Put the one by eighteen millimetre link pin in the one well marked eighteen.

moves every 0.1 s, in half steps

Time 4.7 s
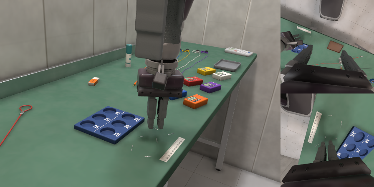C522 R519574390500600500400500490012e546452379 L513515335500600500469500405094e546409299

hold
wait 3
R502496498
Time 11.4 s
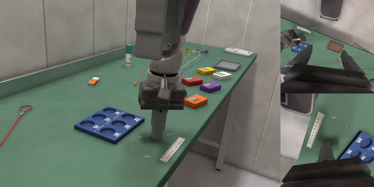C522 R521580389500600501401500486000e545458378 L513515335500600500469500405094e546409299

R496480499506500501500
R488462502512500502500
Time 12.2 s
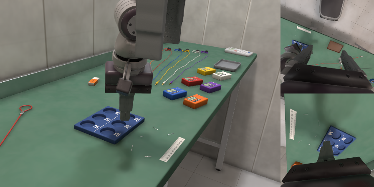C522 R499569390497597525401500486000e541457367 L513515335500600500469500405094e546409299

R454516500
R474518499
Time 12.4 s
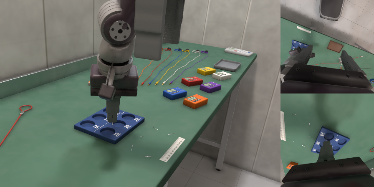C522 R493571390497596527401501486000e539462365 L512515335500600500469500405094e546409299

R490510499
hold
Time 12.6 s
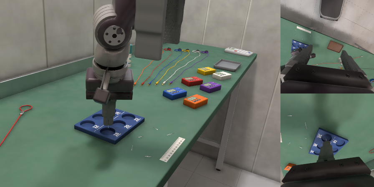C522 R492572390497596527401501486000e538464365 L513515335500600500469500405094e546409299

hold
R502500498
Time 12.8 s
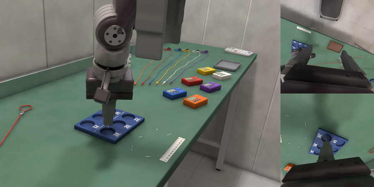C522 R492572390496596527401500486000e538464365 L513515335500600500469500405094e546409299

hold
hold
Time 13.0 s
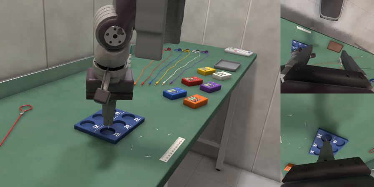C522 R492573390496596527401500486000e538464365 L513515335500600500469500405094e546409299

hold
R502500498
R502504498
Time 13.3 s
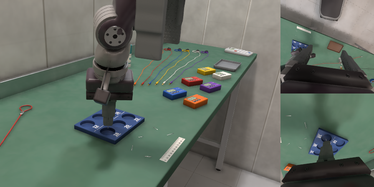C522 R492573390496596527401500486000e538464365 L513515335500600500469500405094e546409299

R502506500
R502506500
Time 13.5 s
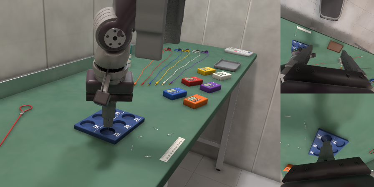C522 R492574390496596527401500486000e538465365 L513515335500600500469500405094e546409299

R502506498
R500506498
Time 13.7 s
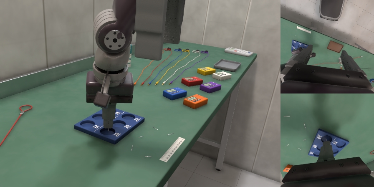C522 R492575390496596527401500486000e538466365 L513515335500600500469500405094e546409299

R500506498
R502506500
